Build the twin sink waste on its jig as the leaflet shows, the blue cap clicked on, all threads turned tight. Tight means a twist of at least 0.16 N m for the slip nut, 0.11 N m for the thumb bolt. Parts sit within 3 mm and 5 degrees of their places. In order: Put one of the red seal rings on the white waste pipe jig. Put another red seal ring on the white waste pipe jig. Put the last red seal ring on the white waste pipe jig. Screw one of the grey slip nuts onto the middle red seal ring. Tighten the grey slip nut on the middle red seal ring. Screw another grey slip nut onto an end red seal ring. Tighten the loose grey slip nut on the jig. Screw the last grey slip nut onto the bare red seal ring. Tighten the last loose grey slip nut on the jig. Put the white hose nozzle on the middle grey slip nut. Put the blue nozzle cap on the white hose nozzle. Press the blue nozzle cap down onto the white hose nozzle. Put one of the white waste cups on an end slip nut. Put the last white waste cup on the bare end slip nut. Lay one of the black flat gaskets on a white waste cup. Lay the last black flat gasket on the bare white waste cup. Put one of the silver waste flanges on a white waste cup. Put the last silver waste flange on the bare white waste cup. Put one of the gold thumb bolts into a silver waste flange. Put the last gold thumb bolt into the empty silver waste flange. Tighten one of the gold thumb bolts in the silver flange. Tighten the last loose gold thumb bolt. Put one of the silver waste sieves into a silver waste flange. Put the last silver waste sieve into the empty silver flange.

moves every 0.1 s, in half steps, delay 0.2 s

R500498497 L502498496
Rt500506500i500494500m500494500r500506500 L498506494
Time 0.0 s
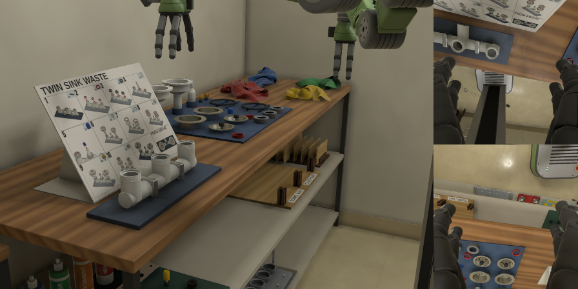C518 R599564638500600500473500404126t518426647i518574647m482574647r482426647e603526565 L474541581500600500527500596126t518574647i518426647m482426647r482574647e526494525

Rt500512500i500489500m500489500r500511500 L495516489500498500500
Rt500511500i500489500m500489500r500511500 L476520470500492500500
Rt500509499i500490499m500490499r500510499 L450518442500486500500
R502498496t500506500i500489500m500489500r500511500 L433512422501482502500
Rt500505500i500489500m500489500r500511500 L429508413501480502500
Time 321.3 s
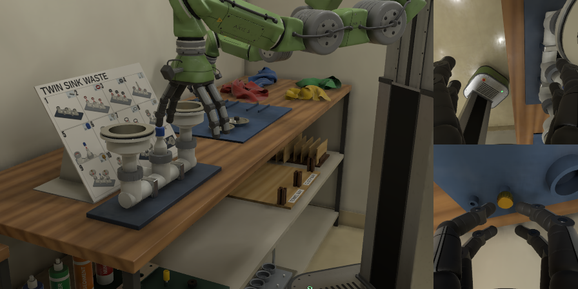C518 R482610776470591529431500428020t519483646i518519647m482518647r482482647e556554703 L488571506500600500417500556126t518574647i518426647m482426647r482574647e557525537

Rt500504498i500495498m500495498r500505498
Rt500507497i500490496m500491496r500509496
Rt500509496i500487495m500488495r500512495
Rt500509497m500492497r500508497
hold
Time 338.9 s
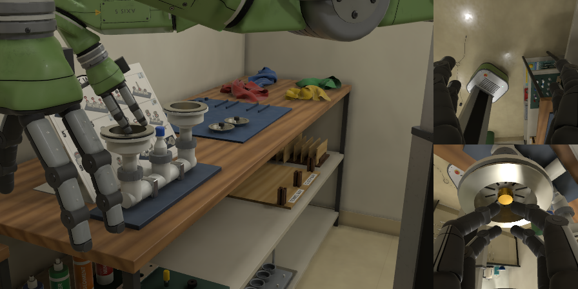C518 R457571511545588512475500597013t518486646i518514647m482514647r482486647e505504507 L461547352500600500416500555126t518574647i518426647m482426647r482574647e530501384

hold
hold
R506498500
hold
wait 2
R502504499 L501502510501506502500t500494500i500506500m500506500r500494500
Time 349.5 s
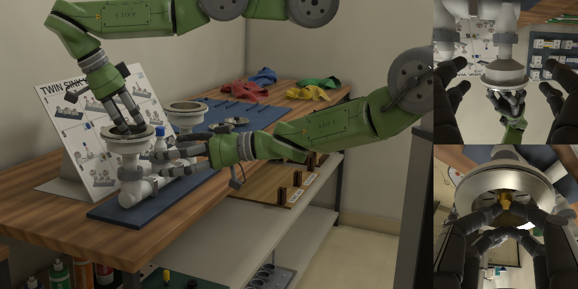C518 R457574511545588510477500597007t518490645i518512645m482506646r482494646e504505507 L479586502407521529471500404102t518559647i518441647m482441646r482558647e581533435

R503502495500584500500i500488495m500488494r500512494
R502502493500604500500t501507497i500487495m500487494r500513494e522532539
R502502493499614498500t501508496i500486494m500486493r500514493e539534538
R500502494499616498500t501509495i500484493m500485492r500515492e556548533
R498502494499616498500t500510495i500483492m500483491r500517491
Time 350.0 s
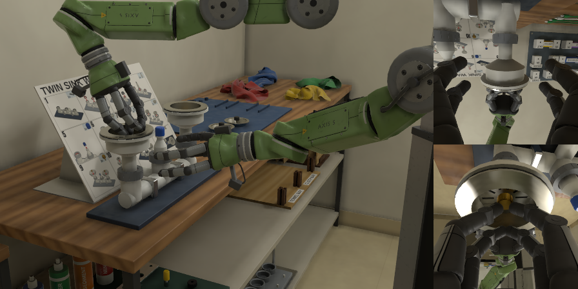C518 R456574508540589478547500588007t518490646i518512646m482506646r482495646e509511516 L479586502407521529471500404102t518559647i518441647m482441646r482558647e581532435

R498502494499616498500
R496502495500616500500t500512495i500481491m500481490r500519490
R497502497500616500500t501513494i500480490m500480489r500520489
R498502499498614501500i500478489m500479488r500521488
R496502501498610501500t501514493i500477489m500478488r500522488
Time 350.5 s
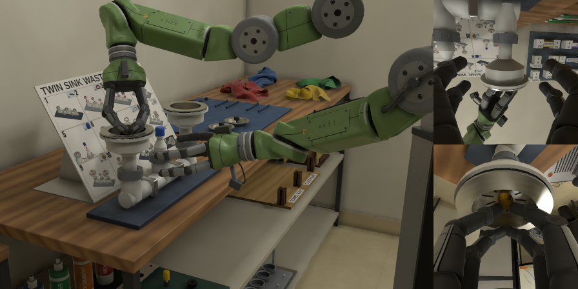C518 R453574507500589454600500501006t518490645i518512646m482505645r482495645e530534518 L479586502407521529471500404102t518559647i518441647m482441646r482558647e581533435

R496502501498610501500t500515493i500476488m500477487r500523487
R499504502498612501500t500516492i500475487m500476486r500524486
R499504504498614501500t500517491i500474486m500475485r500525485
R499502504498616501500t500518491i500473485m500474484r500526484
R500502506498618501500t500519490i500472484m500473483r500527483
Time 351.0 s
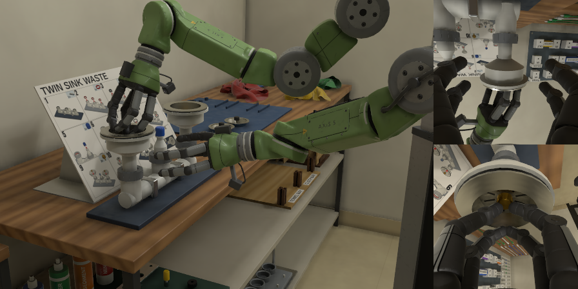C518 R451574508460588476552501415006t518489645i518512646m482505645r482495645e549545512 L479586502406521529471500404102t518559647i518441647m482441646r482558647e581533435

R502502508500616500500i500471483m500472482r500528482
R504502507500616500500t501520489i500470482m500471481r500529481
R506502505501616502500t501521488i500469481m500470480r500530480
R506502505501616502500t501522488i500468480m500469479r500531479
R507504504500616500500t500523487i500467479m500468478r500532478
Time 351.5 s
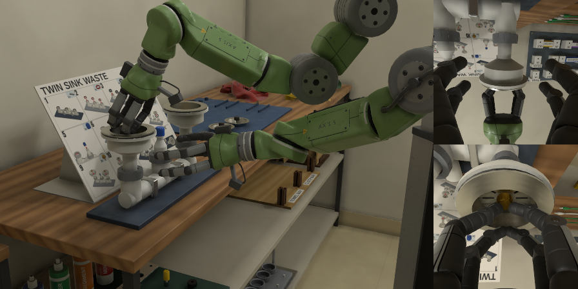C518 R451574512460589523450500414006t518490645i518512646m482505645r482495645e546545506 L479586502406521529471500404102t518559647i518441647m482441646r482558647e581533435

R509504502500618500500i500466478m500467477r500533477
R510502499500618500500t500524486i500465477m500466476r500534476
R510502499500612500500t501525485i500464476m500465475r500534475
R510502499500606500500i500463475m500464474r500535474
R510502497500600500500t501526484i500462474m500463473r500536473
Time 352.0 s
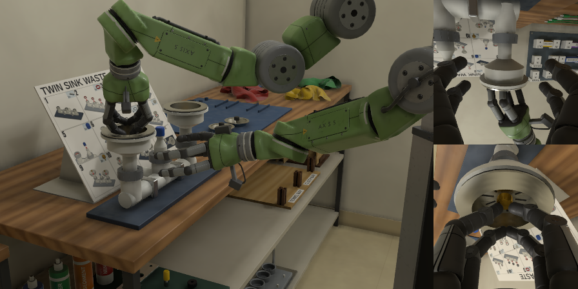C518 R454574513501588547400500503006t518490645i518512646m482505645r482496645e524534500 L479586502406521529471500404102t518559647i518441647m482441646r482558647e581533435

R510502497500590500500t500527484i500461473m500463472r500537472
R510502497500570500500t500525485i500462475m500464474r500535474
R507498496500538500500t500516492i500474486m500478486r500522486
R505494496t500501499i500494497m500500498r500500498
R503488497t500494501i500504500m500511501r500488501
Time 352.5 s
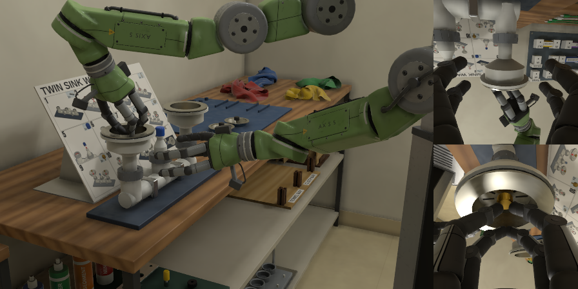C518 R456574512534588532431500572006t518490645i518512646m482505645r482496645e511517502 L479586502407521529471500404102t518559647i518441647m482441646r482558647e581533435

R504482499501492502500t500493502i500505501m500511502r500489502
R502482499501472502500i500507502r500491502
R502488501502446499500t500498500i500503501
R499492502502422499500e549526489
R496496501500404500500t500503499i500498499m500498499r500502499e569536494
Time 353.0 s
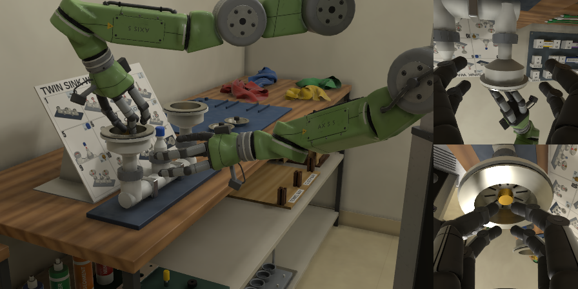C518 R456571512529589536422500563017t518483647i518516647m482516647r482485646e515518501 L479586502407521529471500404102t518559647i518441647m482441646r482558647e581533435

R496500499500392500500t500508498i500490497m500490497r500510497
R498500499502386499500t501500500i500499500m500499500r500501500
R498498499502384499500t500506498i500489496m500489496r500511496
R495498497500386500500t500498501i500503501m500504501r500496501
R495498497501386502500
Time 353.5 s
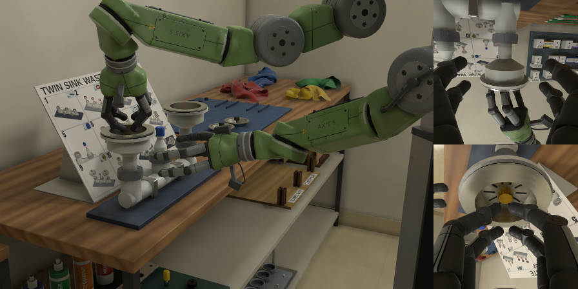C518 R453571513492588546402500483007t518488645i518511645m482511645r482489645e533527502 L479586502407521529471500404102t518559647i518441647m482441646r482558647e581533435

R496500495501384502500r500493503e573516528
R498500492500384500500
R500498492500386500500m500501501r500499501
R500500492500386500500i500501501
R502500491500386500500
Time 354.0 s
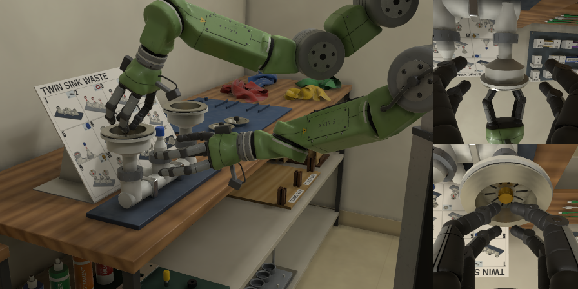C518 R451571511455589510480500402012t518486646i518514646m482514646r482485647e554534509 L479586502407521529471500404102t518559647i518441647m482441646r482558647e581532435

R504498493499388502500
R506498492498390501500 L500500500
R507498494500388500500e418514527 L490500503e499498502
R505498494501386502500 L475500507e481502514
R507498496500384500500 L460498512499500502500e469504522
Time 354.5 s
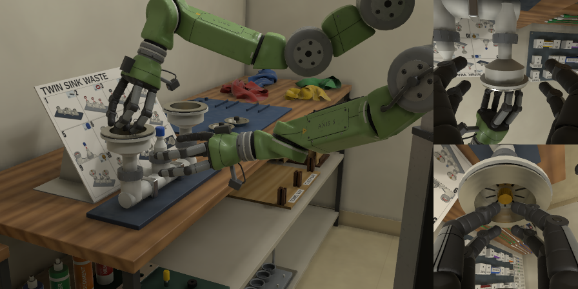C518 R452571508469588465574500433013t518486646i518515647m482515647r482486647e542534515 L478587502407521529471500404102t518559647i518441647m482441646r482558647e580533435

R510496497502382499500 L450496515
R512498498501382502500 L446498514500500500500
R510498499501382502500 L448498516
R511498501502382499500 L450498515
R511496501502384499500 L453496512t500496500i500503500m500504500r500498500
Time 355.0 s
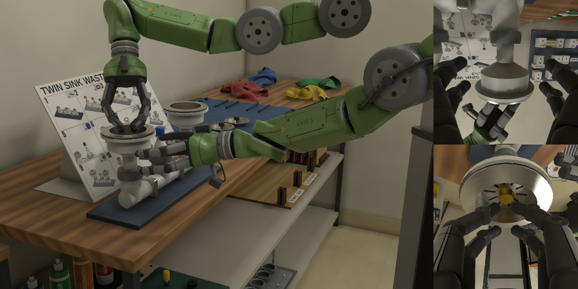C518 R454571507516588456594500534013t518486646i518515647m482515647r482486647e518515519 L465587506406520528471500404102t518559647i518441647m482441646r482558647e570533443

R511498503500384500500 L465498508t500495500i500505500m500506500r500492500
R509500503500386500500 L481498506m500506500r500496500
R507500504500400500500e480506460 L494496502t500497500i500505500m500506500r500496500
R506498505501418502500e496514466 Li500505500m500501501r500496500
R505500503500438500500 Lt500498500i500505500r500501500
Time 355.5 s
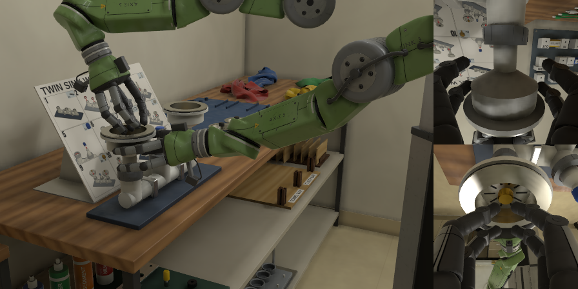C518 R456571509547588492516500599013t518486646i518515647m482515647r482486647e504502511 L455587509406520529471500404093t518554647i518446647m482446646r482554647e563531448

R504502501500460500500e501504483 Lt500497500r500501500
R502502501500480500500 Lt500497500m500501500
Lt500500501i500503500m500502500r500497500
Lt500497500i500508500m500509500r500491500
Lt500492500i500515499m500515500r500484500
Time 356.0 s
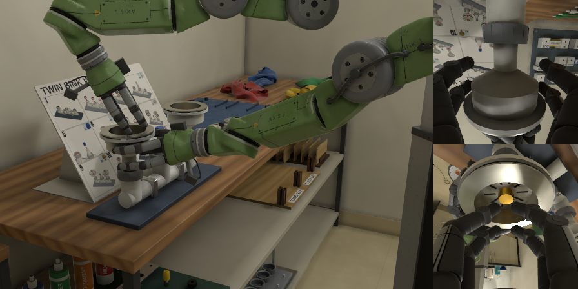C518 R457572511546588512475500597013t518486646i518515647m482515647r482486647e504503507 L456586509406521529471500404084t518551647i518451647m482445647r482554647e563532448

Lt500489500i500516499m500519500r500481500
Lt500492500
R504504499 Lt500505500i500487501m500505500r500497500
R504510499
R504510499 Lm500506500r500496500
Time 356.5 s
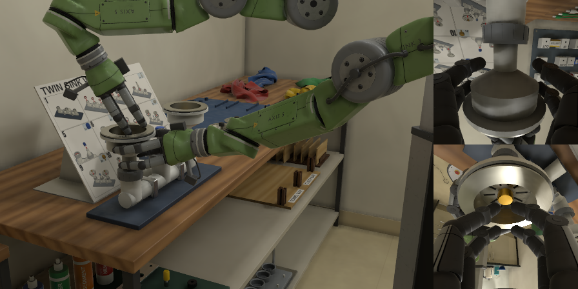C518 R457572511546588512475500597013t518486646i518515647m482515647r482486647e504504507 L455587509406521529471500404057t518541647i518468646m482447647r482551647e563532448

R504508499t500503501i500496500m500496500r500504500 Lm500508500
Rt500504501i500494500m500494500r500506500 Lr500494500
Rt500499500i500499500 Lm500509500r500493500
Rt500499499i500500499m500494500r500506500 Lm500510500
Rm500494500r500506500 Lr500492500
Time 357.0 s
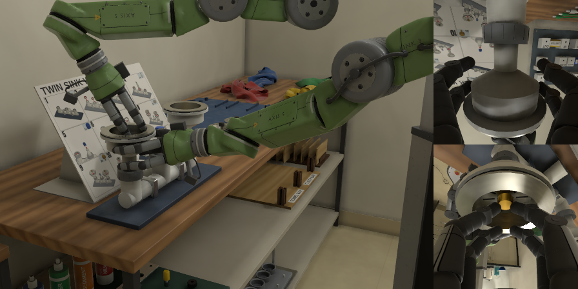C518 R457574511545588511475500597010t518487648i518513648m482511647r482489647e504505507 L456586509406521529471500404081t518549647i518451647m482447646r482553646e563532448

Rt500508497i500489496m500492496r500509496 Lm500511500r500491500
R504500499500502500500 Lr500490500
R506500498500510500500m500494496 Lm500512500
R505502496500522500500t500506498i500490496m500493496 Lr500489501
R505502494500542500500t500507498i500489496m500492496r500508496 Lm500513501r500488501
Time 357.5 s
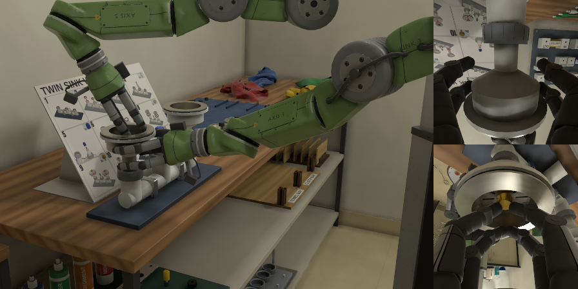C518 R457574511545588511476500597007t518489646i518512646m482507646r482494646e504505507 L455587509406521529471500404082t518549647i518451647m482448646r482553646e563532448

R505502494500566500500i500488495m500491495r500509495 Lm500514501
R502502493500590500500t501508497i500486495m500489496r500510495 L502498499r500487500
R502502491500608500500t501509496i500485493m500488494r500511494e525530541 Lm500515500r500486500
R502502491499616498500t501510496i500483493m500487494r500513494e543532539 Lm500515500r500485500
R500502492498616499500t501511495i500482492m500486493r500514493 Lm500516500
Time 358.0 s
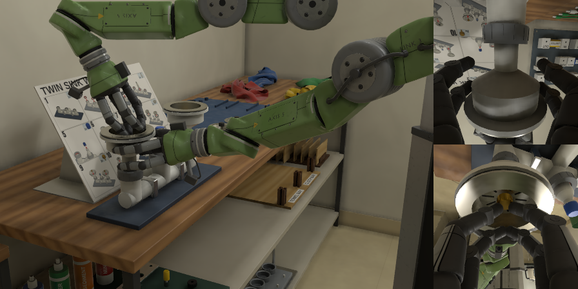C518 R456574509543589485534500594006t518490646i518512646m482506645r482495645e507510515 L455586509406521529471500404082t518549647i518451647m482448647r482553647e562531448

R498504494498616501500i500481491m500485492r500515492 Lr500484500
R498504494500616500500t501512494i500479490m500484491r500516491 Lm500517500r500483500
R497504497499616498500t500513494i500478490m500483491r500517491e584584500 Lr500482500
R496504499498616501500t500514493i500477489m500482490r500518490 Lm500518499r500482499
R496504499498614501500t501515493i500476488m500480490r500520490 Lr500481499
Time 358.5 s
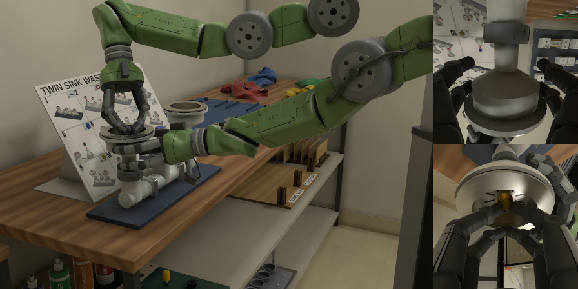C518 R454574507507589455599500515006t518490646i518512646m482506645r482495645e527531519 L455586509406521529471500404082t518549647i518451647m482448647r482553647e562531448

R496504501498612501500t501516492i500474487m500479488r500521488 Lm500519499
R497502503498614501500 Lm500520499r500481499
R497504503498614501500t501517491i500472485m500477487r500523486 Lm500521499r500480499
R499504504498616501500t501518490i500471484m500476486r500524485
R500504506501616502500t501519490i500470483m500475485r500525485 Lm500522499
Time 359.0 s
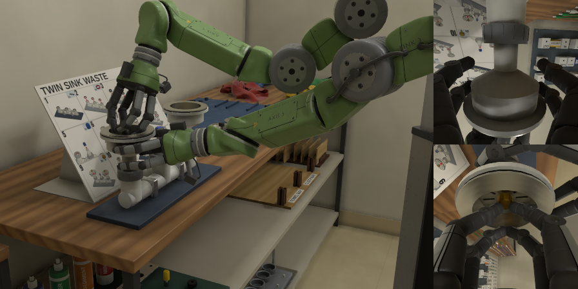C518 R451574508464589471562500422006t518490646i518512647m482505645r482495645e547544513 L455586509406521529471500404082t518549647i518451647m482447646r482551646e562531448

R502504506501616502500t501520489i500469482m500474484r500526484 Lm500523499r500479499
R502504508500616500500i500467481m500473483r500527483
R504504507498616501500t500521488i500466480m500472482r500528482 Lm500524498r500478498
R506504507501616502500t500522487i500465479m500471481r500529481 Lm500525498
R508504506500616500500t501523487i500464478m500470480r500530480
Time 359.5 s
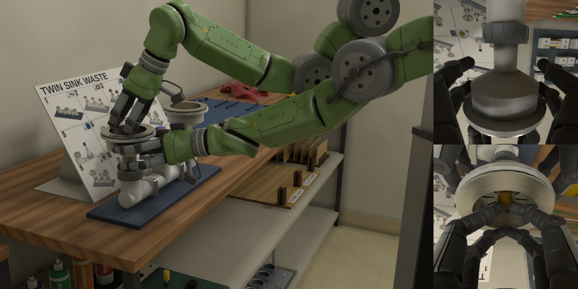C518 R451574511457589518461500408006t518490646i518512647m482505645r482495645e548545507 L455586509406521529471500404082t518549647i518451647m482447646r482551646e562531448

R510502505500618500500 Lm500526498r500477498
R511502503502618499500t501524486i500463476m500468478r500532478 Lm500527498
R511502501502616499500t500525485i500461475m500468477r500533477
R510502499502610499500t500526484i500461474m500467476r500533476 Lm500528498r500476499
R510502497500604500500i500460473m500466475r500534475 Lm500529498
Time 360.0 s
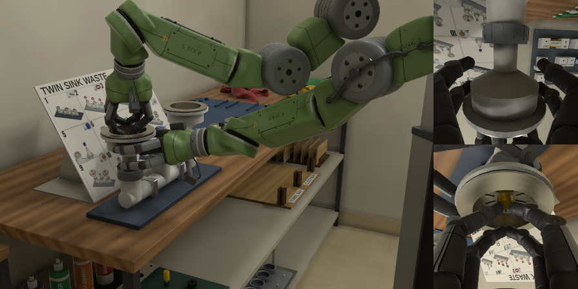C518 R453574513496588546400500490006t518490646i518512647m482505645r482495645e527536501 L455587509406521529471500404082t518549647i518451647m482447646r482551646e562531448

R510502497500596500500t501527483i500459472m500465474r500535474 Lm500530497r500476498
R510502497500586500500t501528482i500459471r500536473 Lr500475498
R510500497502558499500t501524486i500464477m500470479r500530479 Lm500530497
R508498498t501511494i500481490m500488492r500512492 Lm500531497r500474498
R506492498500506500500t501497500i500500499m500507501r500493501 Lr500473498
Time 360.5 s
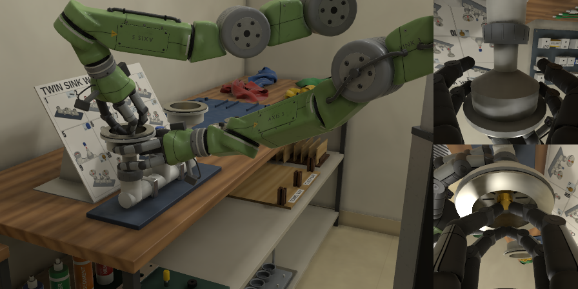C518 R456574512533588533429500570006t517490646i518512646m482505645r482495645e511518502 L455587509406521529471500404082t518549647i518451647m482448646r482551646e562531448

R504486499500500500500t501493501i500505500m500511502r500488502 Lm500532497
R502482499500484500500t500492501i500506500
R502482499500462500500t500495501 Lm500533496r500472498
R500490500500434500500t500499500i500502500
R498496501500412500500t500501500i500499500m500499500r500501500e560532490 Lm500534496r500471498
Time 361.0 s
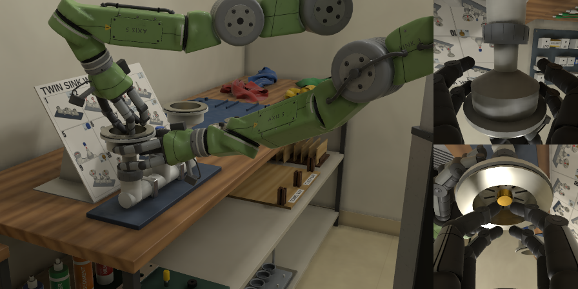C518 R456572512532588535427500568017t518483647i518516646m482514646r482485646e513517501 L455587509406521529471500404082t518549647i518451647m482448646r482551646e563531448

R498498501500398500500t500503499i500496499m500496499r500505499
R498498501500390500500t500501500i500500501m500500501r500501500 Lm500535496r500470498
R498498501502386501500t500503499i500496499m500496499r500504499
R495498497502386501500t500510496i500486494m500486494r500514494 Lr500469498
R494500495500386500500t500500501i500499500m500501500r500499500 Lm500536495r500468497
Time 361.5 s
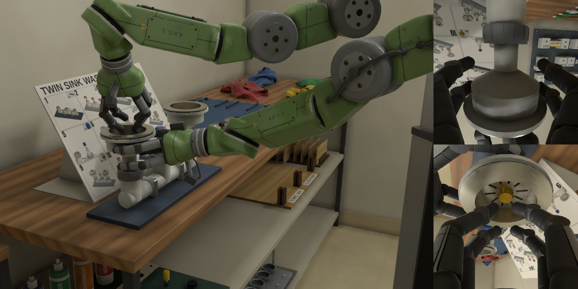C518 R453571513493589546401500485015t518485646i518516646m482514647r482486646e535528502 L455587509406521529471500404082t518549647i518451647m482449646r482552646e562531448

R494498495500384500500
R496498495501384502500t500495502r500493503 Lm500536495r500467497
R500498492501384502500e548504521
R502500491500384500500e526494517 Lm500537495r500466497
R502498491500384500500e498490515 Lr500465496
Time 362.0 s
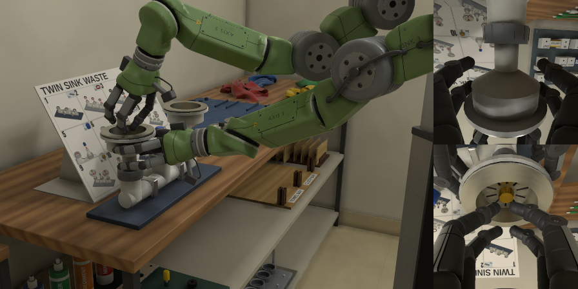C518 R451571511458588520457500410012t518486647i518513646m482513646r482487646e552534508 L455587509406521529471500404082t518549647i518451647m482449646r482552646e562531448

R502500491500386500500e472496517 Lm500538495
R503498491500390500500e446518521 Lr500464496e500498500
R506498492500390500500
R507498494500388500500 Lm500539494r500463495
R509496495500384500500
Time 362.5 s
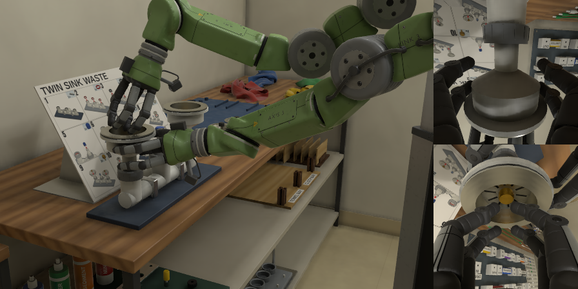C518 R451571508465589470565500424013t518485646i518514646m482515646r482486647e545534514 L455587509406521529471500404082t518549647i518451647m482449646r482552646e562531448

R509498495501382502500e406452522 Lr500462495
R510498497501382502500 Lm500540494
R510498499500384500500 Lr500461495
R510496499500384500500
R511498501500382500500e418416483 Lr500460495
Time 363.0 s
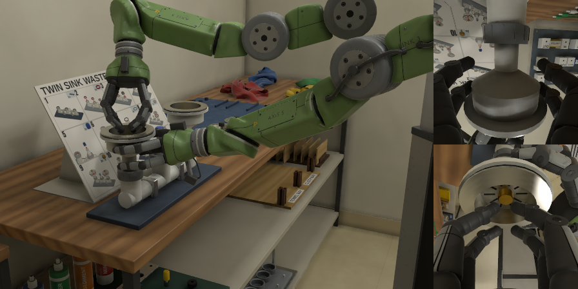C518 R454572507510588454598500522013t518485646i518514646m482515646r482486647e521519519 L455587509406521529471500404082t518549647i518451647m482449646r482552646e562530448

R511498503501382502500e429442473 Lm500541494r500460494e501504498
R509498503501384502500e447464464
R507498504502392499500e465478460 Lr500459494
R506498505502406499500
R504502505500426500500e495498470 Lm500542493e496498501
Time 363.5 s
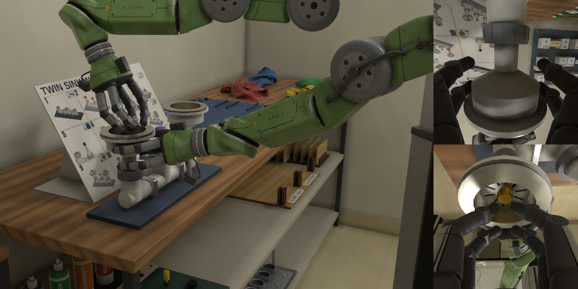C518 R457571509545588487527500596013t518485646i518514646m482515646r482486647e504504512 L455587509406521529471500404082t518549647i518451647m482449646r482552646e563531448

R503502503500446500500 Lr500459493
R504502501501468502500
Lr500458493
R504498499500498500500
R502498499
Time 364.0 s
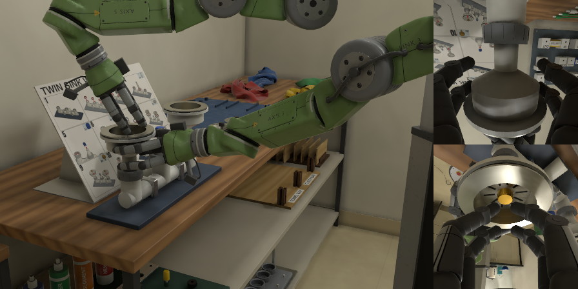C518 R457572510545588512475500597013t518485646i518514646m482515646r482486647e505504507 L455587509406521529471500404082t518549647i518451647m482449646r482551646e562531448

hold
hold
hold
R504502499
R504508499
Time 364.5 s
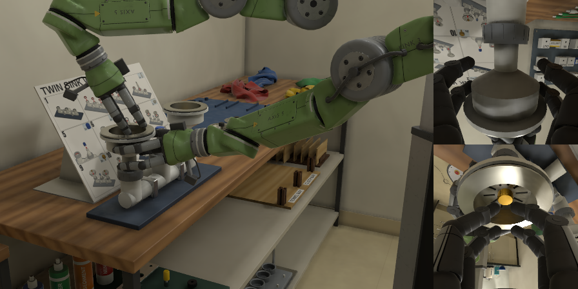C518 R457572511546588512475500597013t518485646i518514646m482515646r482486647e504503507 L455587509406521529471500404082t518549647i518451647m482449646r482551646e562531448

R504510499
R504508499t500502500i500498500m500498500r500503500
R504504499t500505500i500496500m500495500r500505500
Ri500498500
Rt500499500i500501500m500496500r500505500
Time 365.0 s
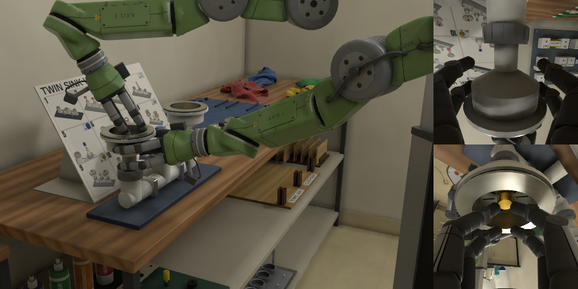C518 R457574511546588512475500597011t518487647i518513647m482513646r482488647e504505507 L456587509406521529471500404082t518549647i518451647m482449646r482551646e562531448

Rm500495500r500505500
Rm500495500r500505500
Rm500495500
Rt500507498i500491497m500493497r500508496
hold
R504500499500508500500m500493496r500509496
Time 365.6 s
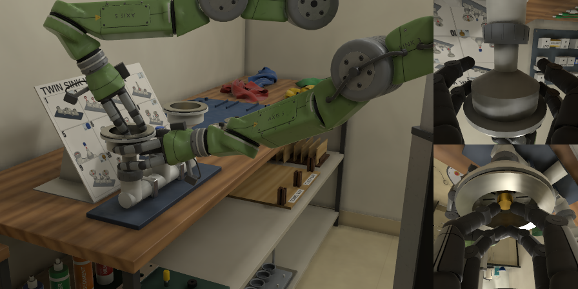C518 R457574511545588512475500597012t518486647i518514646m482507647r482493647e504505507 L456587509406521529471500404082t518549647i518451647m482449646r482551646e562531448

R503502497500520500500t500505498i500491497m500491496r500509496
R505502494500542500500t500506498i500489496m500490495r500510495
R505502494500564500500i500488495m500489494r500512494
R504502493500588500500t501507497i500487495m500488494r500513494
R502502491500606500500t501508496i500485494m500487493r500514493e525532541
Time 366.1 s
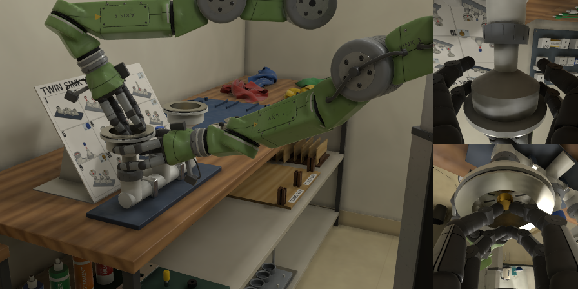C518 R457574510546589498504500600006t518490646i518512646m482506646r482495646e504507510 L455587509406521529471500404082t518549647i518451647m482449646r482551646e562531448

R502502491498614501500t501509496i500484493m500485493r500515492e543534539
R500502492498616501500t500510495i500483492m500484492r500516491
R498502494498618501500t500511495i500481491m500483491r500518491
R496502495498616499500i500480491m500482491r500519491
R495502497498616499500t500512494i500479490m500481490r500520490e582586502 Le498498501
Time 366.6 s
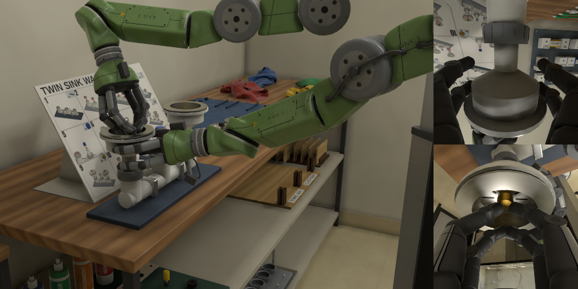C518 R455574507522589459588500548006t518490646i518512646m482506646r482495646e517522519 L455586509406521529471500404082t518549647i518451647m482449646r482551646e562531448

R495502497500616500500t501513493i500478489m500479489r500521488
R496502499500614500500t501514493i500477488m500478488r500522487
R496502501498612501500t500515492i500475487m500477487r500523486
R497502503498614501500t500516492i500474486m500476486r500524485
R497502503499616502500i500473485m500475485r500525484
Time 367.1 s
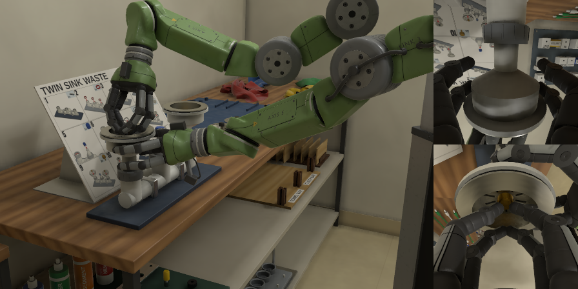C518 R452574507475589461585500447006t518490645i518512646m482506646r482496646e539541516 L455586509406521529471500404082t518549647i518451647m482449646r482551646e562531448

R499502504501616502500t500517491i500472485m500474484r500526484
R500502506498614501500t500518490i500471484m500473483r500527483
R500502506498616501500t500519490i500470483m500472483r500528482
R502502508501616502500t500520489i500469482m500471482r500529481
R504502507501616502500i500467481m500470481r500530480
